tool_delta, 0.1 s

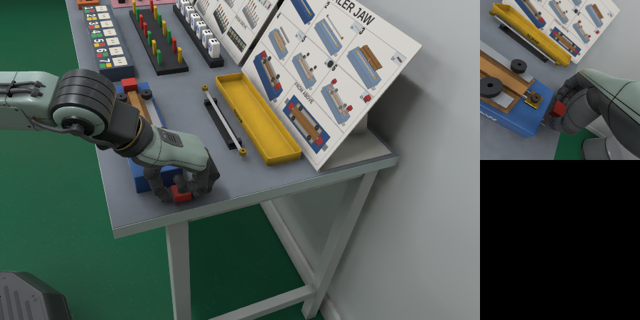R -73 538 494, 1 100 0, 93 -1 37, 40, tips 19 27 149, 30 85 150, 8 86 150, -14 48 78. Base. Camera 1361, 5 68 73, 100 -7 0

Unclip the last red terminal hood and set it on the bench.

R501501470500500500499t500500500i500500500m500500500r500500501 B500500500
